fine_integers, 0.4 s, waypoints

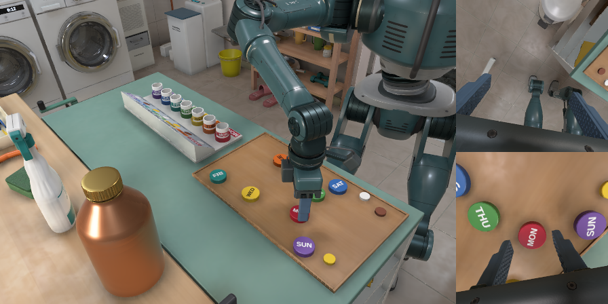R 529 -149 43, -1 0 -100, 90 43 0, 56. L 446 242 235, 0 0 -100, 0 -100 0, 110. Base. Camera 1046 -31 596, -69 -38 -62, -45 89 -5
52872,-14950,4304,-16781,-26478,19,5577,44600,24240,23470,31414,21,-11,11000,0,0,0

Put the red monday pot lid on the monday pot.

52854,-14948,2082,-16785,-26484,12,5577,44593,24245,23466,31412,25,-12,11000,-14,0,-1
